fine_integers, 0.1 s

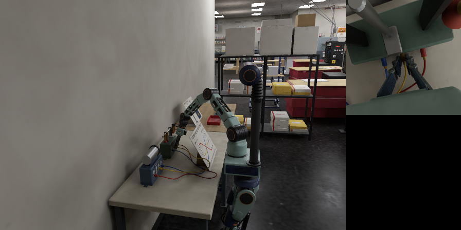R 555 -338 936, 31 1 -95, 1 -100 0, 14. Base. Camera -40 1718 1819, 27 -92 -27, -96 -27 -4
55452,-33787,93616,-30981,-123,-4923,1448,0,0,0

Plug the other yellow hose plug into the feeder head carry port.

55253,-33798,93709,-30972,-120,-4963,26,-23,2,-3
